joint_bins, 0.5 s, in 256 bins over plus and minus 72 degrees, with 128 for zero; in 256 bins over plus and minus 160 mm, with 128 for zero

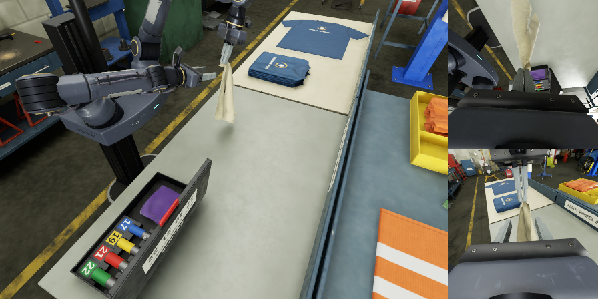R joints 31 47 68 114 -12 3 -51, 472 78 365, 35 90 -27, 93 -36 0, 51. L joints -21 31 -24 67 13 93 70, 504 155 386, -14 -36 -92, 93 -36 0, 2. Torso joints 576. Base. Camera 926 -667 855, -32 61 -73, 89 45 -1

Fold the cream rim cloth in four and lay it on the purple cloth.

128 128 128 128 128 128 128 117 128 128 128 128 128 128 128 0 128 128 128 128
